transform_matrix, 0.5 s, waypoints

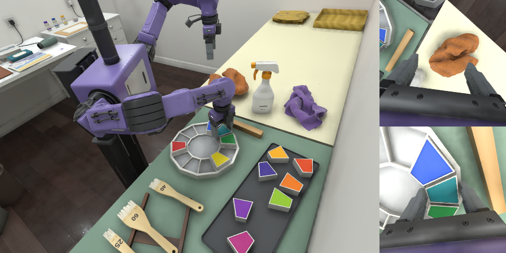R 478 -74 909, 0 0 -100, 73 69 -1, 67. L 413 218 1124, 0 0 -100, 0 100 0, 94. Base. Camera 525 -686 1534, -21 70 -69, 98 17 -12
right matrix: -0.686 0.728 -0.003 0.478 0.728 0.686 -0.005 -0.074 -0.001 -0.006 -1.000 0.909; gripper: 0.067
left matrix: -1.000 0.000 -0.001 0.413 0.000 1.000 0.000 0.218 0.001 0.000 -1.000 1.124; gripper: 0.094
base: 0.000 0.000 0.000

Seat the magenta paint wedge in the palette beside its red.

right matrix: -0.686 0.728 -0.003 0.487 0.728 0.686 -0.003 -0.119 -0.001 -0.004 -1.000 0.957
left matrix: -1.000 0.000 0.000 0.412 0.000 1.000 0.000 0.218 0.000 0.000 -1.000 1.124
